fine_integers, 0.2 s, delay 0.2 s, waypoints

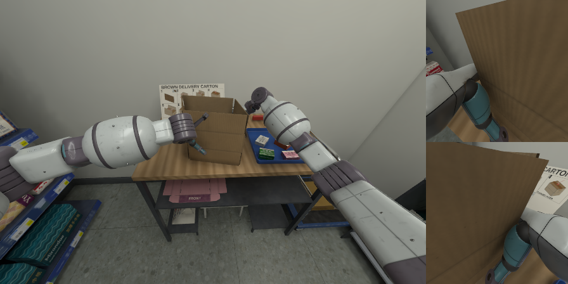R 881 -117 91, -28 29 -92, 72 70 0, 119, tips 22 -45 129, 30 159 130, 5 160 131. L 779 74 92, 28 -29 -91, -73 -69 0, 119, tips 21 45 130, 30 -160 130, 6 -160 131. Base. Camera 225 -4 535, 79 -4 -61, -6 -100 0
88080,-11726,9121,-10713,-25355,-2277,11900,2160,-4534,12921,3016,15943,13034,526,16002,13107,77885,7386,9239,26843,-11611,5728,11900,2104,4460,12974,3007,-15977,13040,552,-15987,13097,0,0,0

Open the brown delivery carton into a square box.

90587,-12859,9333,-11637,-25188,-2341,11900,2361,-4823,12518,3013,15795,13230,578,15854,13303,75353,8316,9430,26468,-12434,5459,11900,2148,4222,13113,3007,-15835,13235,554,-15837,13294,-19,3,-1
